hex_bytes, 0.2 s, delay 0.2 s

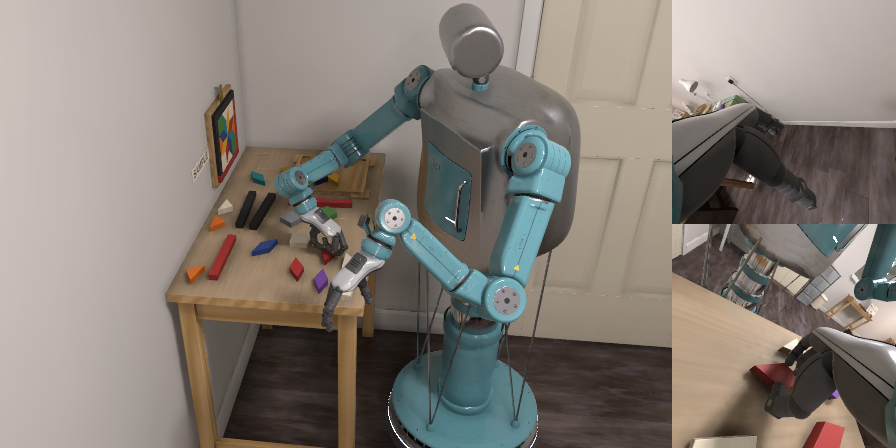R -26 1042 1534, 0 100 0, 83 0 -56, 18, tips 17 24 106, 17 69 107, 6 44 70. L 21 904 1118, 0 100 0, 76 0 65, 96, tips 15 12 123, 21 -106 124, 4 -106 125. Base. Camera 1052, 0 53 85, 100 0 0

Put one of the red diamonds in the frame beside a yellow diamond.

87C7886E97F08098BBF848008008008008008008008007F3800800800800800800000800800800800800800800800800800800800
